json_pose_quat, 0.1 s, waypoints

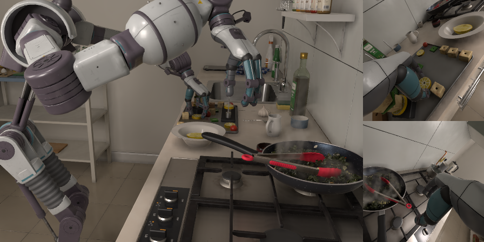R 627 -655 270, -3 -1 -100, 25 -97 1, 76, tips 21 10 153, 30 106 155, 5 106 155. L 646 -14 18, -4 -6 -100, -76 65 -1, 23, tips 21 -27 153, 22 -88 154, 9 -54 82. Base. Camera 355 -1470 480, 14 94 -32, 99 -15 0
{"right": {"position": [0.627, -0.655, 0.270], "rotation": [0.006, 0.992, 0.124, -0.015], "gripper": 0.076, "thumb": [0.021, 0.010, 0.153], "index": [0.030, 0.106, 0.155], "middle": [0.005, 0.106, 0.155]}, "left": {"position": [0.646, -0.014, 0.018], "rotation": [0.032, 0.416, -0.908, 0.018], "gripper": 0.023, "thumb": [0.021, -0.027, 0.153], "index": [0.022, -0.088, 0.154], "middle": [0.009, -0.054, 0.082]}, "base": [0.000, 0.000, 0.000]}

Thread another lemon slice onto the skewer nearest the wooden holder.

{"right": {"position": [0.627, -0.655, 0.269], "rotation": [0.006, 0.992, 0.125, -0.017], "thumb": [0.022, 0.010, 0.153], "index": [0.030, 0.107, 0.155]}, "left": {"position": [0.647, -0.013, 0.016], "rotation": [0.034, 0.412, -0.910, 0.016], "gripper": 0.008, "thumb": [0.022, -0.036, 0.151], "index": [0.023, -0.079, 0.153], "middle": [0.009, -0.054, 0.081]}, "base": [0.000, 0.000, 0.001]}
